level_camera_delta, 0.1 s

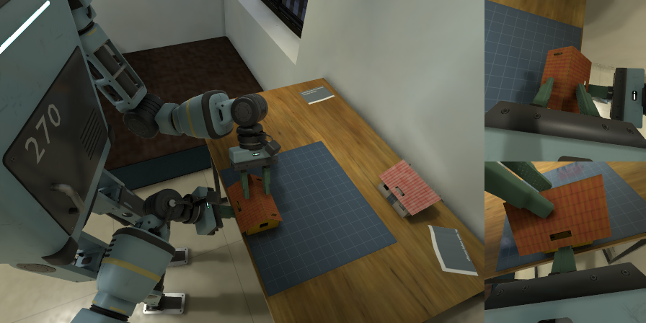R -14 627 303, 76 61 23, 28 0 -96, 0. L 39 560 331, 9 82 -56, -95 -9 -29, 44. Base. Camera 1416, 0 79 61, 100 -1 0

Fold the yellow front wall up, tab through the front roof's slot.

R503500500500500500500 L499507500500500501499 B500500500
